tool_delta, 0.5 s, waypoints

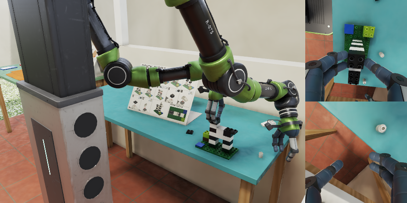R 491 527 811, 0 100 0, -5 0 100, 50, tips 0 -34 145, 12 33 146, -12 33 147. L 257 437 948, 0 100 -3, 66 3 75, 30, tips 0 23 144, 12 -24 146, -12 -24 146. Base. Camera 581, -1 35 94, 100 2 0

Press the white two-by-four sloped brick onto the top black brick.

R505506501500500500499i500500500m500499500 L504499454500500498520t500511501i500490500m500490500 B500500500
